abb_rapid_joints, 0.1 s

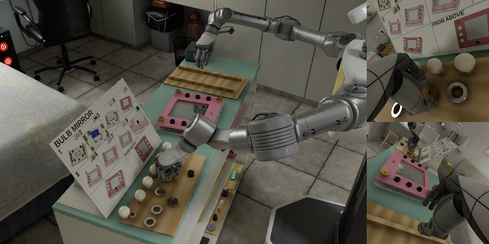R joints 61 58 -40 84 110 -71 -43, 715 -246 948, 5 17 -98, 25 95 17, 36, tips 14 25 134, 26 77 135, 7 77 135, -11 43 72. L joints 88 82 -114 120 43 -62 115, 618 429 846, 0 0 -100, -78 -62 0, 11, tips 15 -30 134, 17 -68 135, 7 -48 71, -11 -45 62. Torso joints 628. Base. Camera 242 1255 1740, 29 -76 -59, -93 -36 -1
T_ROB_R: MoveAbsJ [61.3,57.7,-40.1,84.0,109.8,-70.7,-43.1], vmax, fine, tool0;
T_ROB_R: g_MoveTo 35.8;
T_ROB_R: Set_thumb [14.3,24.6,134.3];
T_ROB_R: Set_index [25.6,76.5,135.3];
T_ROB_R: Set_middle [6.8,76.8,135.3];
T_ROB_R: Set_ring [-10.5,43.4,71.5];
T_ROB_L: MoveAbsJ [87.5,81.9,-114.5,119.9,43.0,-62.4,115.3], vmax, fine, tool0;
T_ROB_L: g_MoveTo 11.0;
T_ROB_L: Set_thumb [15.3,-30.4,133.6];
T_ROB_L: Set_index [17.2,-67.7,135.0];
T_ROB_L: Set_middle [7.4,-47.5,70.8];
T_ROB_L: Set_ring [-10.7,-44.8,62.5];
Set_torso [628.4];
Set_base [0.0,0.0,0.0];

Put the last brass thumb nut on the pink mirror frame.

T_ROB_R: g_MoveTo 35.9;
T_ROB_R: Set_thumb [14.3,25.0,134.3];
T_ROB_R: Set_index [25.6,77.0,135.3];
T_ROB_R: Set_middle [6.8,76.9,135.6];
T_ROB_R: Set_ring [-10.5,43.4,71.6];
T_ROB_L: MoveAbsJ [88.1,82.3,-114.2,120.3,43.6,-62.7,114.7], vmax, fine, tool0;
T_ROB_L: g_MoveTo 0.0;
T_ROB_L: Set_thumb [16.2,-41.1,130.8];
T_ROB_L: Set_index [18.5,-57.6,131.8];
T_ROB_L: Set_middle [7.4,-48.5,67.9];
T_ROB_L: Set_ring [-10.6,-45.0,60.8];
Set_base [0.0,0.1,0.0];
